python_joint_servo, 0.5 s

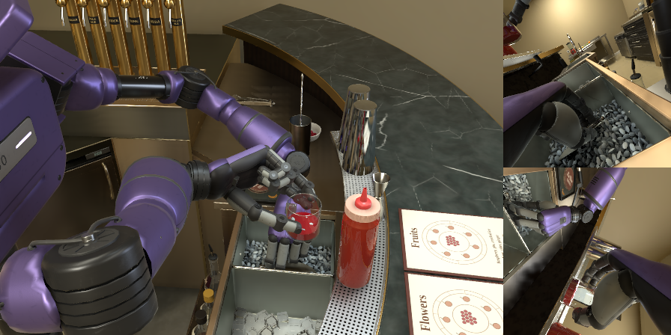R joints 107 4 -109 114 -161 76 -148, 749 148 1170, 91 -23 -36, 24 97 0, 74, tips 26 29 218, 42 129 219, 11 129 219, -18 75 98, -39 73 89. L joints 61 53 -84 79 132 -58 -87, 672 336 758, -9 -25 -96, -3 97 -25, 10, tips 26 -63 218, 42 -99 220, 11 -99 219, -17 -72 101, -38 -71 91. Torso joints 517. Camera 790 -718 1926, -14 80 -59, 99 15 -3
right.servo_j([1.865, 0.075, -1.899, 1.986, -2.804, 1.320, -2.587])
right.gripper.move(0.074)
right.move_thumb(0.026, 0.029, 0.218)
right.move_index(0.042, 0.129, 0.219)
right.move_middle(0.011, 0.129, 0.219)
right.move_ring(-0.018, 0.075, 0.098)
right.move_little(-0.039, 0.073, 0.089)
left.servo_j([1.065, 0.922, -1.462, 1.386, 2.306, -1.007, -1.516])
left.gripper.move(0.010)
left.move_thumb(0.026, -0.063, 0.218)
left.move_index(0.042, -0.099, 0.220)
left.move_middle(0.011, -0.099, 0.219)
left.move_ring(-0.017, -0.072, 0.101)
left.move_little(-0.038, -0.071, 0.091)
torso.move(0.517)

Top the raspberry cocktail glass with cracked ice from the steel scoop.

right.servo_j([1.866, 0.075, -1.898, 1.986, -2.804, 1.320, -2.587])
right.gripper.move(0.059)
right.move_thumb(0.028, 0.060, 0.212)
right.move_index(0.040, 0.114, 0.216)
right.move_middle(0.010, 0.114, 0.215)
right.move_little(-0.038, 0.072, 0.090)
left.servo_j([1.052, 0.961, -1.454, 1.456, 2.286, -0.954, -1.525])
left.gripper.move(0.000)
left.move_thumb(0.029, -0.092, 0.208)
left.move_index(0.038, -0.083, 0.215)
left.move_middle(0.010, -0.087, 0.213)
left.move_ring(-0.018, -0.075, 0.098)
left.move_little(-0.038, -0.073, 0.089)
